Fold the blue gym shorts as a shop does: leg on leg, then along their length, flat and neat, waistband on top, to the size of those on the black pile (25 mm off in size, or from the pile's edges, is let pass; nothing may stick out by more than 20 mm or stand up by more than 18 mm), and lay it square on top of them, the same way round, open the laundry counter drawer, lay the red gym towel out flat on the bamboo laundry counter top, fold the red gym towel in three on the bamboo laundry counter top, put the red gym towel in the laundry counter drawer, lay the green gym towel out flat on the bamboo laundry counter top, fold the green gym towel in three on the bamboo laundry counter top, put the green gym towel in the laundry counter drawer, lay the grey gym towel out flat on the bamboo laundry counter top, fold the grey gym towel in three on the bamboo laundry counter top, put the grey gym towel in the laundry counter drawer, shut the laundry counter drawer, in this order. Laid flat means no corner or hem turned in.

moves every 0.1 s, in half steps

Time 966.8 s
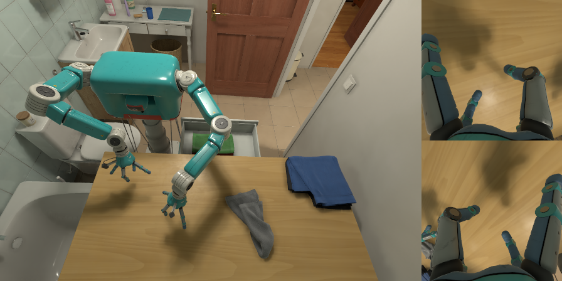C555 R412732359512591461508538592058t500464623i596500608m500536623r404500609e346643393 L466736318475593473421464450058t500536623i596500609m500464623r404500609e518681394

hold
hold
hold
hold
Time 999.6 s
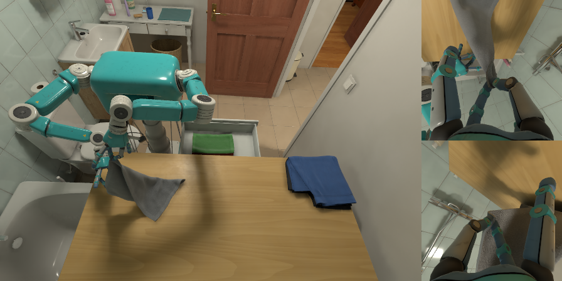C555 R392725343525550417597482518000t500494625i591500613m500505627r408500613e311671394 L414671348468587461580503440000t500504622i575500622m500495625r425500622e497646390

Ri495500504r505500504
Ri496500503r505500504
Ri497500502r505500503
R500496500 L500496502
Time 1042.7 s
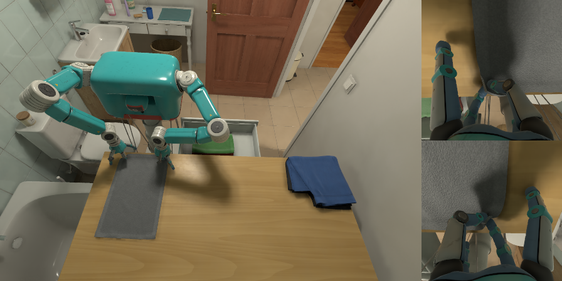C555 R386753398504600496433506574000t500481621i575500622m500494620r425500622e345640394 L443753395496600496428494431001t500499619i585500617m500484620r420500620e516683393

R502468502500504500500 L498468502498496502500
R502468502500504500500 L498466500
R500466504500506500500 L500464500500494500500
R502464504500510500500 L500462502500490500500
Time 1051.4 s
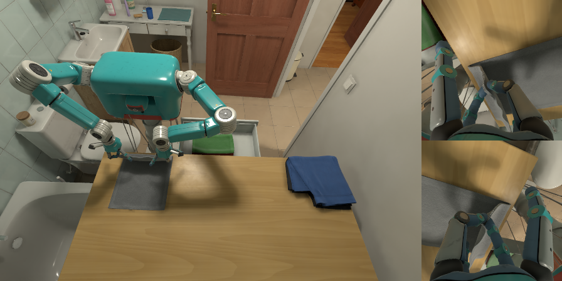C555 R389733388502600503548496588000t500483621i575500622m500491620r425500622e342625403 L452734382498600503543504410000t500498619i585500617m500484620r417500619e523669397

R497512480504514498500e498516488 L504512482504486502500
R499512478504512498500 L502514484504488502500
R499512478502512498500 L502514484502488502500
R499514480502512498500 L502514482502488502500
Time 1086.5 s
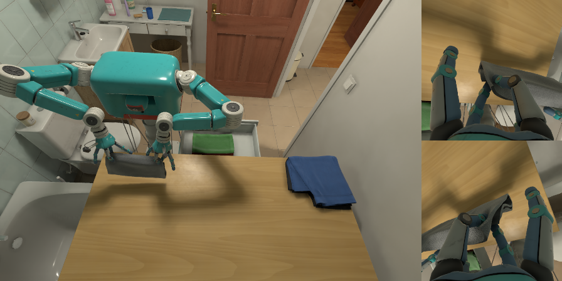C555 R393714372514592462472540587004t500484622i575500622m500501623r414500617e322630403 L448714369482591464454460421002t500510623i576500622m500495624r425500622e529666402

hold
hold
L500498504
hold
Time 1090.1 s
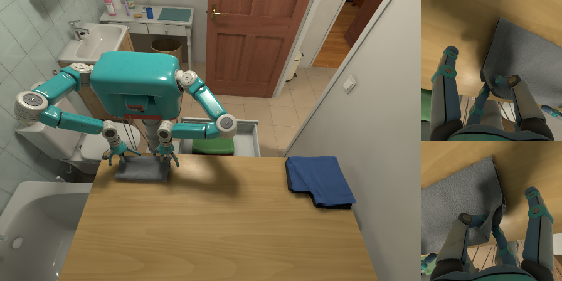C555 R392750389510597478462524589004t500485622i575500622m500502624r414500617e330651391 L448747389489597479456477413002t500510623i576500622m500495624r425500622e526683399

R503522520504500502500 L501522522504500498500
R500518518504500502500 L500522518504500498500
R500514516504500502500 L500522516504500498500
R500510514 L500520514
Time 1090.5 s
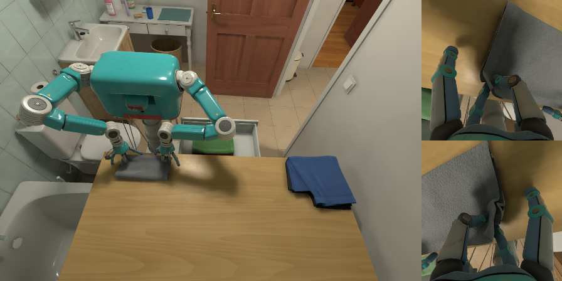C555 R392754393508598481461521590004t500485622i575500622m500502624r415500617e333655390 L448752393491598482456480413002t500510623i576500622m500494625r425500622e525687399

R500508512t500522486 L500516512
L500508508
R500500504 L500502504
hold
hold
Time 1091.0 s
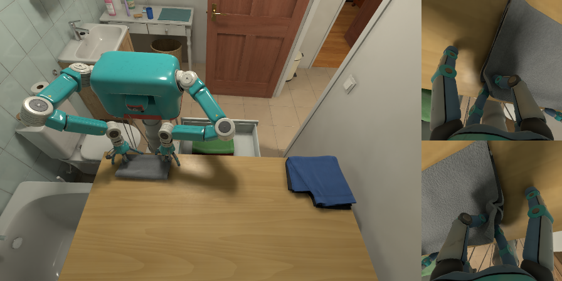C555 R392755394508598481461521590004t500485622i575500622m500502624r414500617e333656390 L448754394491598482456480413002t500510623i576500622m500494625r425500622e525690399

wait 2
Lt500480486i502500499m500531473r498500499
Lt500495495i510500495m500511489r491500496
Lt500514500i515500491m500485498r484500491
Lt500521501i514500491m500475499r485500491
Lt500524502i510500493m500473499r487500491
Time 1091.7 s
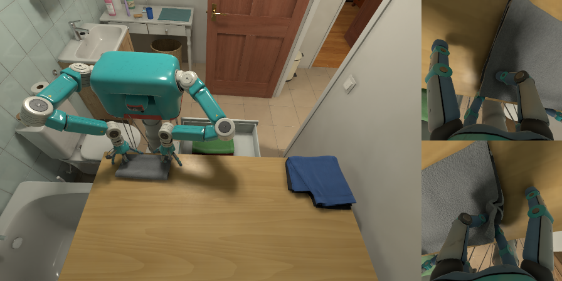C555 R392755394508598481461521590004t500485622i575500622m500502624r415500617e333656390 L448754394491598482456480413029t500523622i589500614m500481623r410500614e525690399

Lt500518501i509500493m500481501
Lm500493500
Lt500500501r498500498
Lt500496500r498500498
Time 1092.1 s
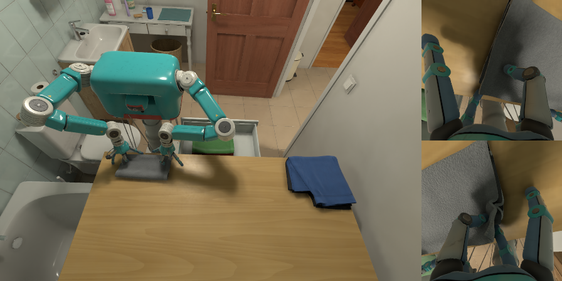C555 R392755394508598481461521590004t500485622i575500622m500502624r415500617e333656390 L448754394491598482456480412053t500535623i596500609m500469623r406500610e525690399

Lt500495500
hold
Lr497500497
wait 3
Lr498500498
hold
hold
L500498498r497500497
L498498496
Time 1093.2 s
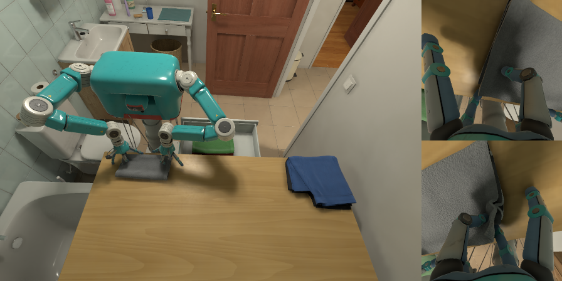C555 R392755394508598481461521590004t500485622i575500622m500502624r414500617e333656390 L448754394491598482456480413049t500531623i596500609m500469623r406500610e524690399

L496498494
L496498494
L496498494
L496498496
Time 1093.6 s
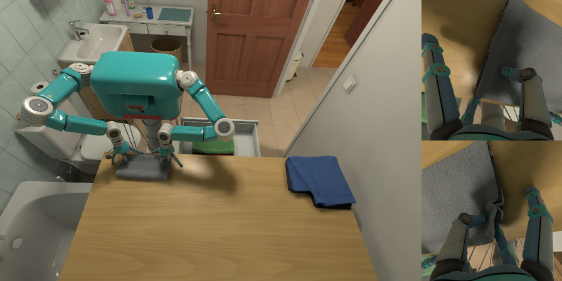C555 R392755394508598481461521590004t500485622i575500622m500502624r415500617e333656390 L447754392491598482456480413048t500531623i596500609m500469623r406500610e524690399

hold
hold
hold
L500498500502500498500
L500500500
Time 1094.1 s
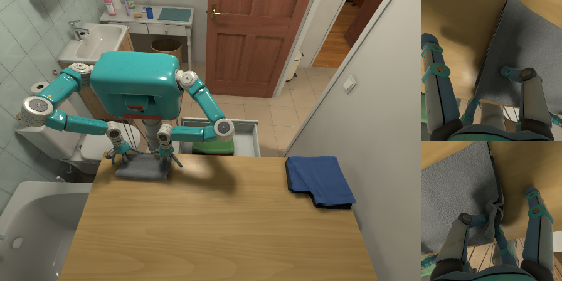C555 R392755394508598481461521590004t500485622i575500622m500502624r415500617e333656390 L447754392491598483456481412048t500531623i596500609m500469623r406500610e523690399

L500502500500500500500
L500504500
L500504500m500500501
hold
hold
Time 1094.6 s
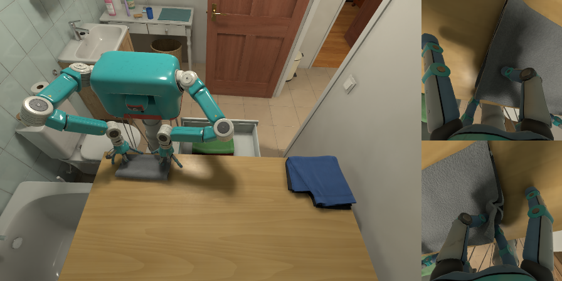C555 R392755394508598481461521590004t500485622i575500622m500502624r415500617e333656390 L447755392492598483456481412048t500531623i596500609m500470622r406500610e523690399

hold
L500502500m500499502
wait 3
Lt500495500m500504501r498500498
hold
L500502500t500495500m500505500
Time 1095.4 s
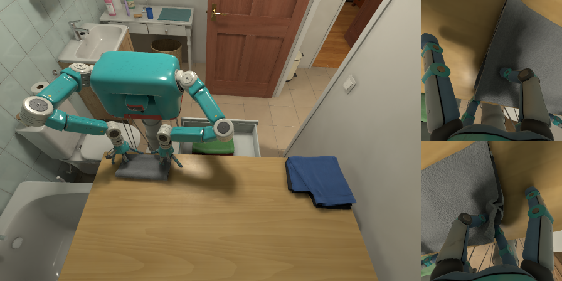C555 R392755394508598481461521590004t500485622i575500622m500502624r415500617e333656390 L447755392492598483456481412041t500527623i596500609m500473623r406500611e523690398

Lt500495500m500505500
L500500500t500495500m500505500
L500500500t500495500
L500502500t500494500m500505500
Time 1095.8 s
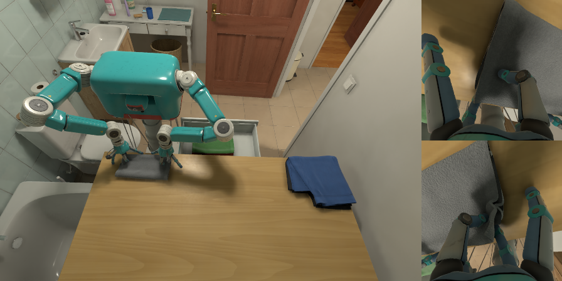C555 R392755394508598481461521590004t500485622i575500622m500502624r415500617e333656390 L447755392491598483456481412032t500524624i596500609m500478623r406500611e523690399

Lt500494499m500505500
Lt500493499
L502502502t500493499m500505500
Lt500499499m500505500
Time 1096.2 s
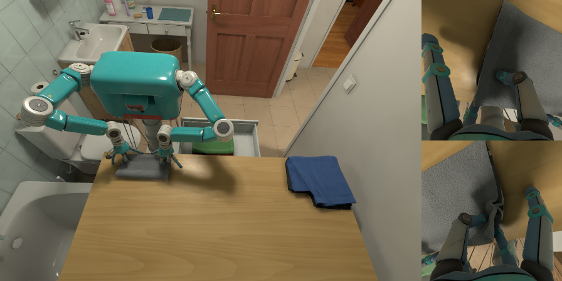C555 R392755394508598481461521590004t500485622i575500622m500502624r414500617e333656390 L447755391491598482456480413023t500519624i596500609m500482623r406500611e523690399

L502504502m500505500
Lm500506499
Lm500506500
hold
Lt500499500m500505500
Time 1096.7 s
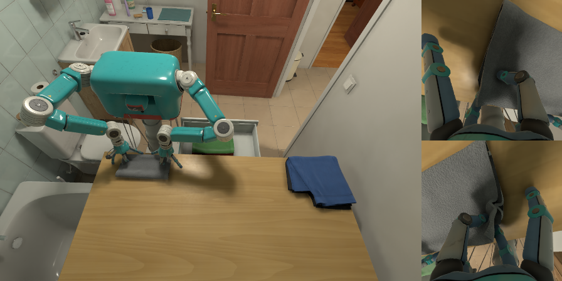C555 R392755394508598481461521590004t500485622i575500622m500502624r414500617e333656390 L447755392491598482456480412020t500521623i596500609m500488624r406500611e523690399

Lt500499500m500506499
Lm500506499
Lt500499500m500507499
Lm500507499
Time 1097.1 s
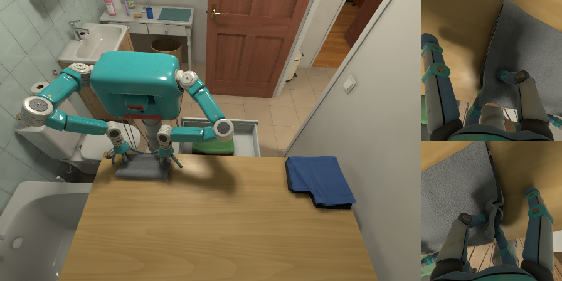C555 R392755394508598481461521590004t500485622i575500622m500502624r414500617e333656390 L447755392491598482456480412017t500522624i596500609m500491624r406500611e523690399

Lm500508500
Lm500509501
Lt500497499m500508500
L500504500t500487495i499500501m500517488r499500499
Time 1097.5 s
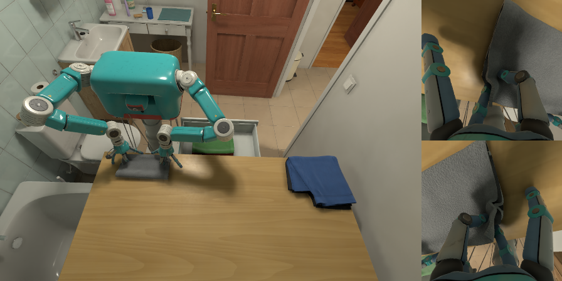C555 R392755394508598481461521590004t500485622i575500622m500502624r414500617e333656390 L447755392491598482456480412012t500523624i596500609m500497627r406500611e523690399

L500504500t500477489i496500503m500527474r501500501
Lt500472484i493500505m500532464r504500503
Lm500529469r506500504
Lt500477486i495500504m500529471r506500504
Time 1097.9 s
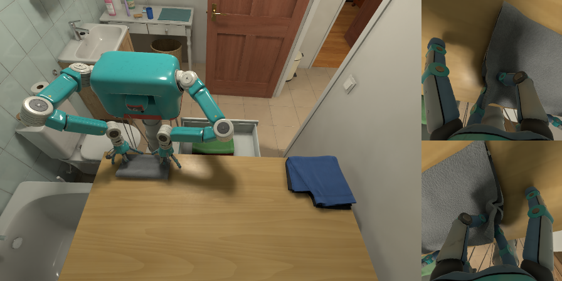C555 R392755394508598481461521590004t500485622i575500622m500502624r414500617e333656390 L446755391491598482456480413004t500517622i590500613m500500622r411500614e523690399

L502504502i494500504r506500504
Lr506500504
Li494500504r506500503
Li494500503r506500503
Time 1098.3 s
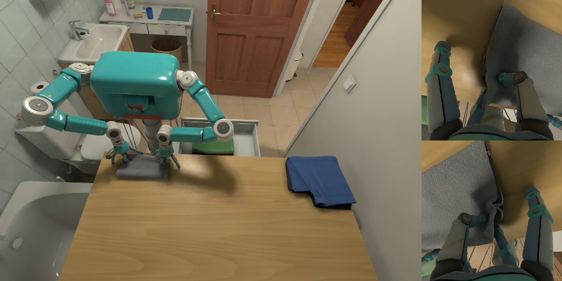C555 R392755394508598481461521590004t500485622i575500622m500502624r414500617e333656390 L446755391491598482456480413004t500517622i584500617m500500622r418500619e523690399

Li494500503r505500503
Li494500503r506500503
Li495500502
L502504502i496500502r503500501
hold
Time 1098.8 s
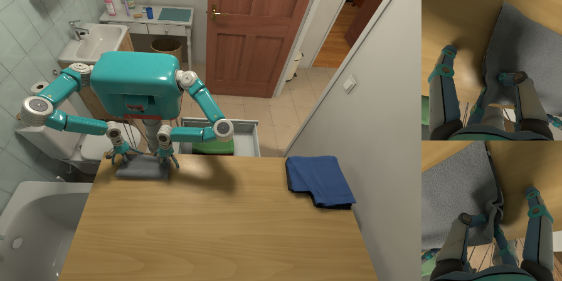C555 R392755394508598481461521590004t500485622i575500622m500502624r414500617e333656390 L446755391491598482456480413004t500517622i576500621m500500622r424500622e523690399

hold
hold
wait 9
R498486500498500500500 L502490502500500500500
R498472500 L502476502498500500500
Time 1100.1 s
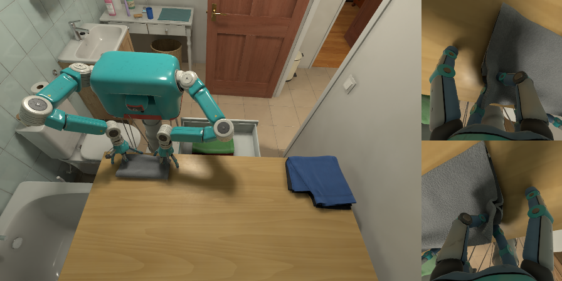C555 R392753394508598480461522590004t500485622i575500622m500502624r414500617e333655390 L447754391491598482456479413004t500517622i575500622m500500622r424500621e523690399

R500464502498500498500 L502466502498498500500
R500460500496500498500 L500460502496498502500
R500458500496500498500 L498456500496500502500
R500456498496500498500 L500454500496500502500
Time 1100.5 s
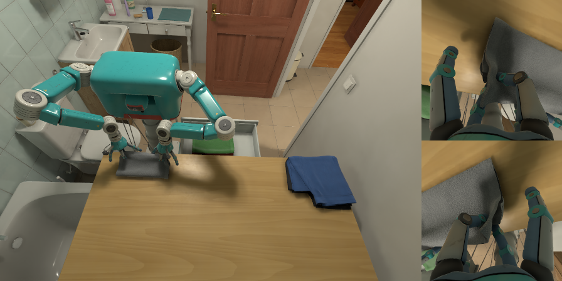C555 R392745393510597478462524589004t500485622i575500622m500502623r414500617e331649392 L447746391490597479457477413004t500517622i575500622m500500622r424500621e524686398

R500456498496500498500 L500454498496500502500
R500456496496500498500 L500456498496500502500
R500456494494500498500 L500456498496500502500m500529472
R500456496 L500456496494500502500
